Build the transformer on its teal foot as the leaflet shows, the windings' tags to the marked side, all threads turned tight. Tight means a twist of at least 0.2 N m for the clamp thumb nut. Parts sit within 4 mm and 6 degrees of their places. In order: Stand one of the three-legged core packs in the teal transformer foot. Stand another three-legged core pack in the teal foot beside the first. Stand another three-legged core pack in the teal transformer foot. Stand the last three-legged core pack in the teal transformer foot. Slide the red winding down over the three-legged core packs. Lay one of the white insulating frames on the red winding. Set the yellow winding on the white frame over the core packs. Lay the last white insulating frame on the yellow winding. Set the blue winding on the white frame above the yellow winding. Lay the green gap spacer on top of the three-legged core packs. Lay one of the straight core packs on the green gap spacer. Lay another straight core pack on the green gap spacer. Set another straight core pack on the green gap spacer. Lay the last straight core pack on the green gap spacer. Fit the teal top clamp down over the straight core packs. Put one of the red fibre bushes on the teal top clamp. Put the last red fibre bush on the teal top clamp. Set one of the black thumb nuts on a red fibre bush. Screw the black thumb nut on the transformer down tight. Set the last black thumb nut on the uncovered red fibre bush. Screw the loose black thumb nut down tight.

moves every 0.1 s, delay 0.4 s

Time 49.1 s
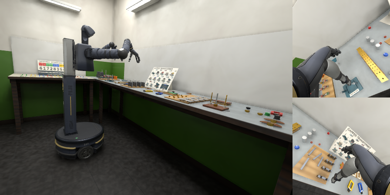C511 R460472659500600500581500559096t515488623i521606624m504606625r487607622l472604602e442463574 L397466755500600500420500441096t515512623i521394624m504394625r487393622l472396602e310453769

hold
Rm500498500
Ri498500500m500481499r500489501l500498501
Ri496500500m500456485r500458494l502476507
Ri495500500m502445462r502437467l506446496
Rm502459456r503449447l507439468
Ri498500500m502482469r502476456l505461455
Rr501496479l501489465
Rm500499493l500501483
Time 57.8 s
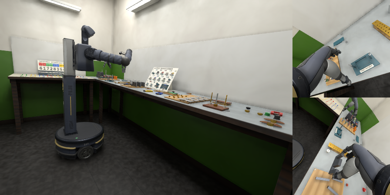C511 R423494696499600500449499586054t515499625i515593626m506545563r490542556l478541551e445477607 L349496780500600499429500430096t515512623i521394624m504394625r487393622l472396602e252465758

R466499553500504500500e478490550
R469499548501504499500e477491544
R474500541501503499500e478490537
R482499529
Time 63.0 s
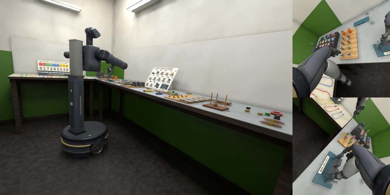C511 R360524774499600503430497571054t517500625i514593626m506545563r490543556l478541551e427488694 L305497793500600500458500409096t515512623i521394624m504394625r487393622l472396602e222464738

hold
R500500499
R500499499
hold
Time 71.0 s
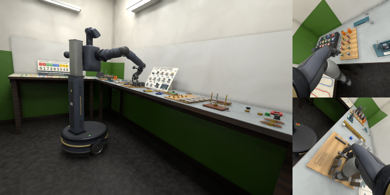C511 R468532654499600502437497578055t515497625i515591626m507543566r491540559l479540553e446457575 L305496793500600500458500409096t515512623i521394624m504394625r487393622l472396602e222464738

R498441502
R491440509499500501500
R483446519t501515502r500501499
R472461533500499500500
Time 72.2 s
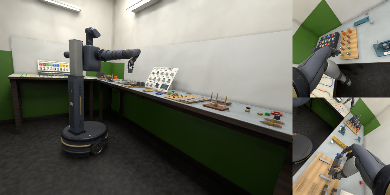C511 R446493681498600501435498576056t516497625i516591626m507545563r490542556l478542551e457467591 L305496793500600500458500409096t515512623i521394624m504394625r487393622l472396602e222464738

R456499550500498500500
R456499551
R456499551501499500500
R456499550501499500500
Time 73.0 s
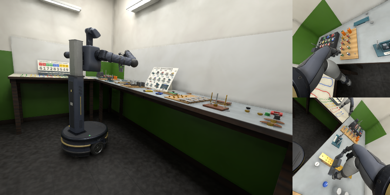C511 R409493725499600501432498574056t516497625i516591626m507545563r490542556l478542551e462478649 L305497793500600500458500409096t515512623i521394624m504394625r487393622l472396602e222465738

R457500551501498500500
R457501551
R459505550501499500500
R463516545501499500500
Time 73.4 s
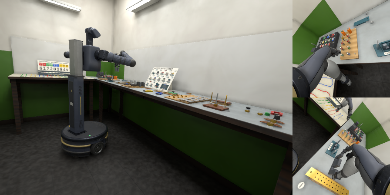C511 R390493747499600502431498572056t516497625i516591626m507545563r490542556l478542551e450476674 L305496793500600500458500409096t515512623i521394624m504394625r487393622l472396602e222464738

R468528539
R480540526
R491544513501499501500e489520504
R499536504
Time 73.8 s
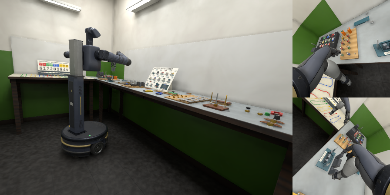C511 R372495768499600502429498570056t516497625i516591626m507545563r490542556l478542551e432474693 L305497793500600500458500409096t515512623i521394624m504394625r487393622l472396602e222464738

R501522501
R501510500
hold
hold
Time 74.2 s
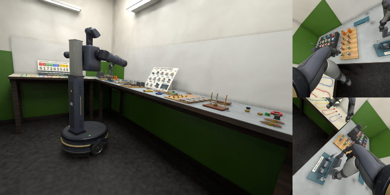C511 R364513778499600502428498569056t516497625i516591626m507545563r490542556l478542551e425481697 L305497793500600500458500409096t515512623i521394624m504394625r487393622l472396602e222464738

R501498499
hold
hold
hold
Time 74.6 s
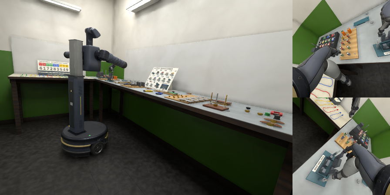C511 R364515778499600502428497569056t516497625i516591626m507545563r490542556l478542551e425483696 L305497793500600500458500409096t515512623i521394624m504394625r487393622l472396602e222464738

R501503500500501500500
R502509500
R502520499
R501528499
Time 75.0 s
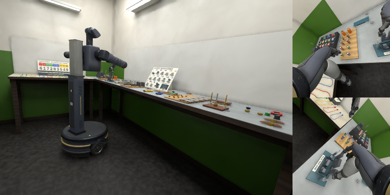C511 R364515778498600502428497569056t516497625i516591626m507545563r490542556l478542551e425483696 L305497793500600500458500409096t515512623i521394624m504394625r487393622l472396602e222464738

R500527500
R500519500
R500513500
R500510499
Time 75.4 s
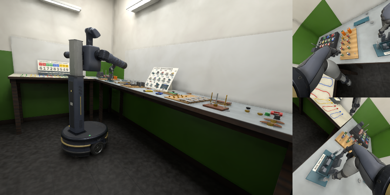C511 R365522778498600502429497570056t516497625i516591626m507545563r490542556l478542551e425488695 L305497793500600500458500409096t515512623i521394624m504394625r487393622l472396602e222464738

R500505499
hold
hold
hold
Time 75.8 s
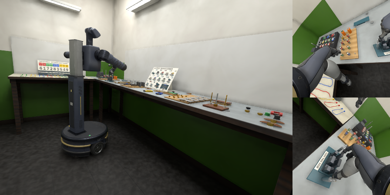C511 R365530778498600502429497570056t516497625i516591626m507545563r490542556l478542551e424491694 L305497793500600500458500409096t515512623i521394624m504394625r487393622l472396602e222464738

hold
R500498499
hold
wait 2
Lm500501500
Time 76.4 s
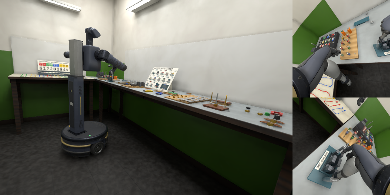C511 R365531778498600502429497570056t516497625i516591626m507545563r490542556l478542551e424492694 L305497793500600500458500409096t515512623i521394624m504394625r487393622l472396602e222464738

Li498500500m500515500r500508501l500501501
Li496500500m500547485r500538496l502520507
Li495500500m501555465r502563471l505552498
Lm502542453r502554450l507562471
Li498500500m502518464r502527451l505541452
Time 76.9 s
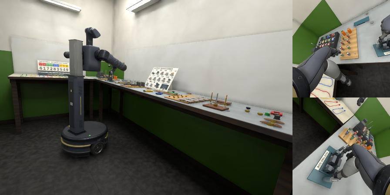C511 R365531778498600502429497570056t516497625i516591626m507545563r490542556l478542551e425492694 L305497793500600500458500409096t515512623i521394624m504398625r488395622l472396602e222464738

Lr501505473
Ll500500485
Lr500499497l501500498
Rt500508501i500492500 Ll501500498
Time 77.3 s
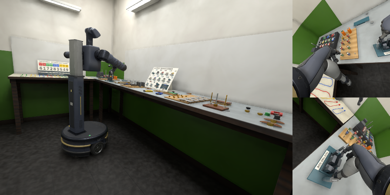C511 R365531778498600502429497570056t516497625i516591626m507545563r490542556l478542551e425492694 L305497793500600500458500409072t515512623i516396624m506455580r490460576l479461578e222464738

Rt500501500i500500501
Rt500498500i500501500 Ll500500498
R500499499t500497500i500502500 Ll500500499
Ll500500499
hold
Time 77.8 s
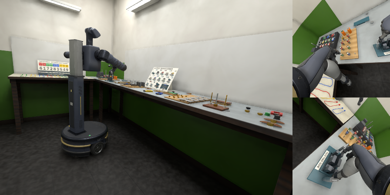C511 R365531778498600502429497570057t516497625i515593626m507545563r490542556l478542551e425492694 L305497793500600500458500409072t515512623i515394624m506457575r490460566l479461561e222464738

R501497500t500503500
R501490500
R500477500 L504500499t500492501i500508501
R500462500t500499500i500503500m500499502r500499502l500499501e504477505 L509500497500502500500t500488501i500511501
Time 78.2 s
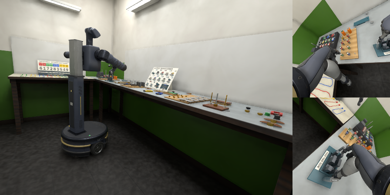C511 R365531778498600502429497570061t516494625i515594626m507545563r490542556l478542551e425491694 L305497793500600500458500409072t515512623i515394624m506457575r490459566l479461560e222464738

R502450498500501500500t500498500i500504500m500499506r500499504l500499503 L520499494500504500500t500488501i500513501
R505443495499502500500t500498500i500504500l500499503 L534499490500506500500t500487500i500513500
R514447487499506500500m500500506r500499506l501499506 L547500486500508500500t500487500i500514500
R527457477500511500500t500499500m500500506r500499505 L557500484500510500500t500492500i500501500
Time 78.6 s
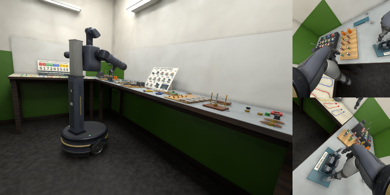C511 R365521778498600502429497570058t516497625i515595626m507545563r490542556l478541551e426486695 L307497792500600500457500410061t515505624i516402625m506457575r490459566l479461560e223464739

R540472467500515500500r500499505 L563500482500510500500t500486500i500513500m500500498r500500499l500500499
R548487460499518500500r500500502l500500502 L564499482500511500500t500498500i500503500m500499500r501500500e549504536
R551496457499520500500m500500501r500500502 L563504482500511500500t501489499i501514499m500500499r500500499e551502531
R550500457499521500500 L560511483501510500500t500502500i500498500m500500501r500500501l501500500
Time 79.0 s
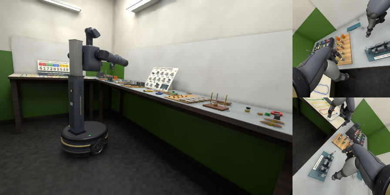C511 R371500773499600502435498576062t516495625i515599626m507544571r490540563l479540557e433476693 L325497787500600500447500415039t515491624i515416625m506457575r490459566l479461560e234467752

R550501457499521500500e535498449 L551524485500509500500
R551501457499520500500m500500501 L537539489500507499500i499494500
R551500456499520500500 L522548493500504499500
R550500456499521500500 L508550497
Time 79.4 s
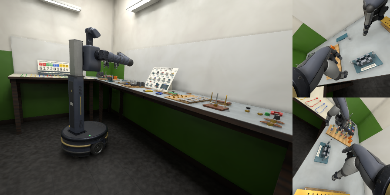C511 R392496755499600502460498592062t516494625i515599626m507544574r490540566l478540559e450475674 L352499779499600500434500424026t516482624i516426625m506457574r490460565l479461559e257469765

R550501456499521500500 L501542499
R551501457499520500500 L499529500
R551500457499520500500e507492440 L499516500
R551500457498520500500e503490440
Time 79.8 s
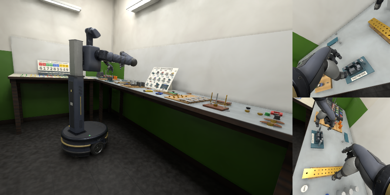C511 R416496734500600502494498600062t516494625i515599626m506544575r490540566l478540559e462475650 L363520776500600499430499429033t515486625i515420625m506457574r490460566l479461559e265478767

R551500457499521500500e498491440
R551500457499521500500e493489443
R550500457499520500500
R550500457499520500500
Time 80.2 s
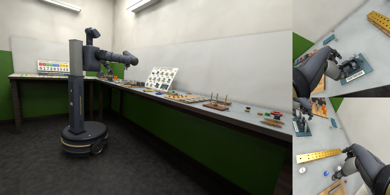C511 R435496717500600502520498598062t516494625i515599626m506544575r490540566l478540559e465472623 L363526776500600500430500429033t515486625i515420625m506457574r490460566l479461559e264482766

R546500461499519500500
R540499467500516500500
R530500475500512500500
R519500484499508499500
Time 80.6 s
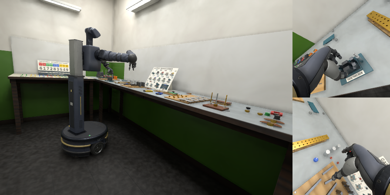C511 R459496696500600501552500586062t516494625i515599626m506544575r490540566l478540559e460468599 L363526776500600500430500429033t515486625i515420625m506457574r490460566l479461559e264481766

R510500492499504499500
hold
hold
hold
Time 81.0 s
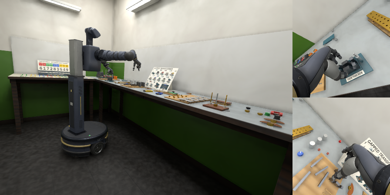C511 R470496686500600500565500576062t516494625i515599626m506544575r490540566l478540559e455465588 L363525776500600500430500429033t515486625i515420625m506457574r490460566l479461559e264481766

hold
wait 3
L500506499
L499513499
L499516500
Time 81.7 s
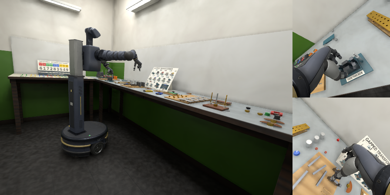C511 R471496686500600500565500576062t516494625i515599626m506544575r490540566l478540559e455464588 L363526776500600500430500429033t515486625i515420625m506457574r490460566l479461559e264481766

L499514501
L500509500
R500501500
hold
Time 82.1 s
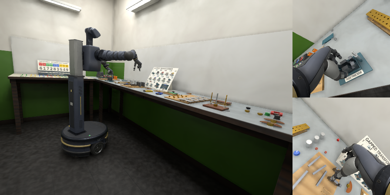C511 R471496686500600500565500576062t516494625i515599626m506544575r490540566l478540559e455464588 L362530776500600500430500429034t515486625i515420625m506457574r490460566l479461559e264483766

Lt500494500i500504500
Lt500487500i500512500
Lt500487500
Lt500489500i500512500
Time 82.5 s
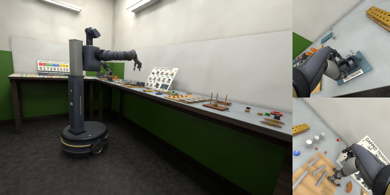C511 R471496686500600500565500576062t516494625i515599626m506544575r490540566l478540559e455464588 L363532776500600500430500429033t515486625i515420625m506457574r490460566l479461559e264484766

Lt500494499i501506499m500500499r500500499
Lt501485496i502515496m500500497r500500497l500500498
Lt502475491i504524491l500500497
Lt503474490i504525491m500500497r500500497l501500497
